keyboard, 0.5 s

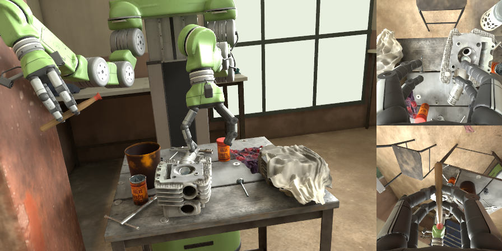R -291 138 630, 43 87 -24, -24 36 90, 7, tips 18 -12 146, 18 11 146, -18 11 146, -18 -12 145. L 34 256 663, 5 96 -28, -100 4 -7, 76, tips 18 50 146, 18 -42 144, -18 -41 143, -18 42 144. Base. Camera 398, -3 29 96, 100 9 0

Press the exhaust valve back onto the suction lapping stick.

R> x7 L> d25 f3 w2 i9 q2 l1 x37 thumb 0 -16 -14 index 0 18 -8 middle 0 16 -8 ring 0 -17 -9
